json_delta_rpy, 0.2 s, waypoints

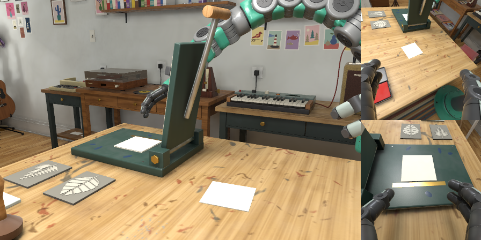R 810 -252 84, 52 54 -66, 78 -62 11, 89, tips 0 -54 146, 12 53 147, -12 52 147. L 556 308 230, 29 -75 -59, -89 -44 12, 126, tips 0 75 145, 12 -74 147, -12 -74 147. Camera 837 637 308, -10 -96 -26, -99 10 -1

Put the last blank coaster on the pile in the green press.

{"right": {"position": {"x": -47.4, "y": -15.8, "z": 3.2}, "rotation": {"roll": 0.2, "pitch": 0.2, "yaw": 0.4}, "thumb": {"thumb_x": 0.0, "thumb_y": -0.3, "thumb_z": 0.0}, "index": {"index_x": 0.0, "index_y": 0.4, "index_z": 0.0}, "middle": {"middle_x": 0.0, "middle_y": -0.4, "middle_z": 0.0}}, "left": {"position": {"x": -0.1, "y": -0.1, "z": 0.0}, "rotation": {"roll": 0.1, "pitch": 0.0, "yaw": 0.0}}}
